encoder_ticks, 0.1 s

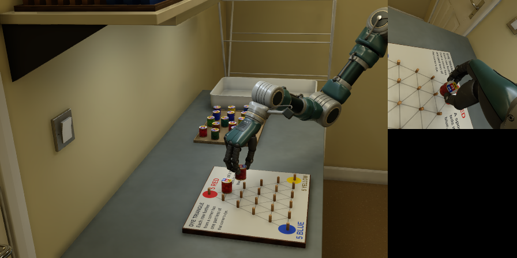R joints 35 16 -3 82 11 -76 7, 677 -266 115, 5 -1 -100, 99 -13 5, 25, tips 15 27 124, 24 67 125, 6 67 125, -10 43 56, -22 41 51. Torso joints 792. Base. Camera 1589 512 708, -64 -68 -37, -72 69 -4
2443,2232,2018,2976,2176,1182,2127,25,15,27,124,24,67,125,6,67,125,-10,43,56,-22,41,51,792,0,0,2048

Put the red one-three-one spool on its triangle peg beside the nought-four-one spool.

2435,2228,2016,2968,2173,1198,2128,10,16,39,121,23,61,124,6,62,123,-10,43,56,-21,41,51,792,0,0,2048
